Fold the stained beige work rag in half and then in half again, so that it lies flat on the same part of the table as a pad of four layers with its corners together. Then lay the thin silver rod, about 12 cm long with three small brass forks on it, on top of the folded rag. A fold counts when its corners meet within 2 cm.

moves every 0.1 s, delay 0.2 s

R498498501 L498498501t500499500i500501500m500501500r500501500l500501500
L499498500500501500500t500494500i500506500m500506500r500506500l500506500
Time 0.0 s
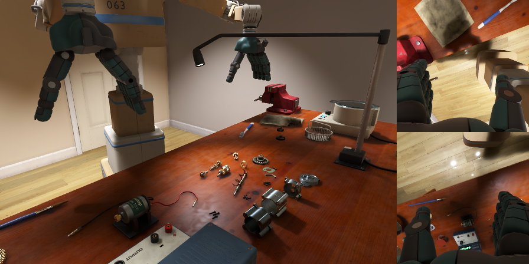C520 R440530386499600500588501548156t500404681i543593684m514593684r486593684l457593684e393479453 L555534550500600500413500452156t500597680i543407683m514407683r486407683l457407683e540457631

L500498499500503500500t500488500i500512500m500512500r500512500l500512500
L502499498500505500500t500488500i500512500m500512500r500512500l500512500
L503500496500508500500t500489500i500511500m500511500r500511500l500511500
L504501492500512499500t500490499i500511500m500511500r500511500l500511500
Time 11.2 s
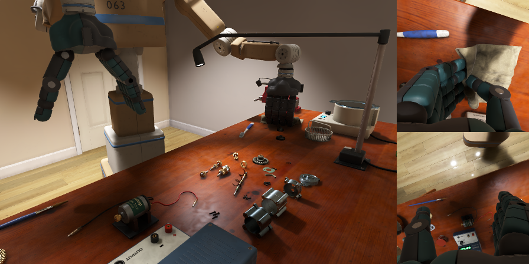C520 R440530386499600501588501548156t500404681i543593684m514593684r486593684l457593684e393479453 L585573506500600501544499590000t500520679i543495683m514495683r486495683l457495683e530496568

L503477510
L504477513499500501500
L505480516497501502500
L507487520496502502500
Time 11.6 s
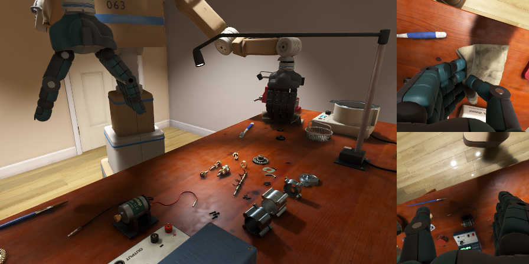C520 R440530386499600501588501548156t500404681i543593684m514593684r486593684l457593684e393479453 L587564510500600499544501590000t500520679i543495683m514495683r486495683l457495683e533495575

L508496523496503502500
L507503523496502502500
L506506520497501502500
L505506515498501501500
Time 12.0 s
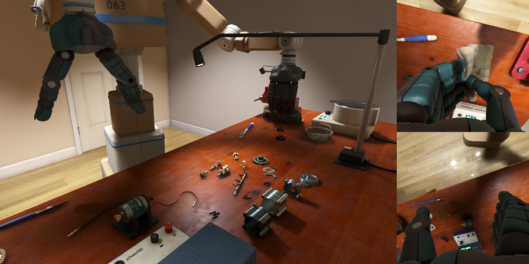C520 R440530386499600501588501548156t500404681i543593684m514593684r486593684l457593684e393479453 L590563519496600493547508588000t500520679i543495683m514495683r486495683l457495683e536492586

L503505510
L501503506
L500500503
hold
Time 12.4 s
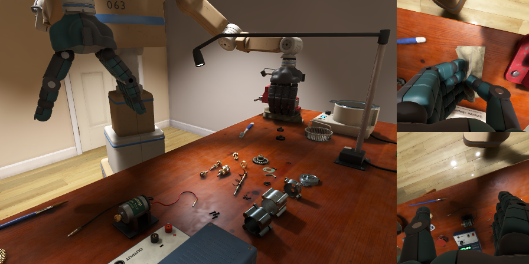C520 R440530386499600501588501548156t500404681i543593684m514593684r486593684l457593684e393479453 L592566524495599491548510587000t500520679i543495683m514495683r486495683l457495683e536491589

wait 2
Lt500483493
Lt500489495i500500498m500500498r500500498l500500498
Lt500500499i500489500m500489500r500489500l500489500
Lt500507502i500483501m500483501r500483501l500483501
Lt500509502m500484501r500484501
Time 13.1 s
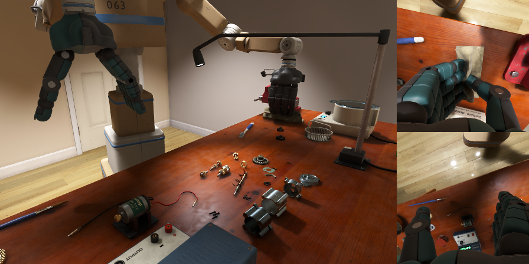C520 R440530386499600500588501548156t500404681i543593684m514593684r486593684l457593684e393479453 L592566524495600492548510587000t500519679i543494683m514493683r486493683l457494683e536491589

Li500490501m500488501r500488501l500490501
Lt500505501m500495500r500495500
Lt500502501
hold
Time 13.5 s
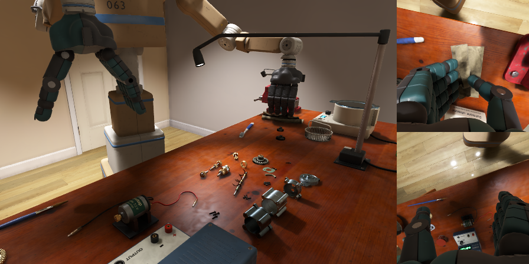C520 R440530386499600501588501548156t500404681i543593684m514593684r486593684l457593684e393479453 L592566524495600492548510587023t500526680i543477684m514477684r486477684l457477684e536491589

hold
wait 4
L500498502t500504500i500496500m500496500r500496500l500496500
L501498504t500505500i500494500m500494500r500494500l500494500
L502498508
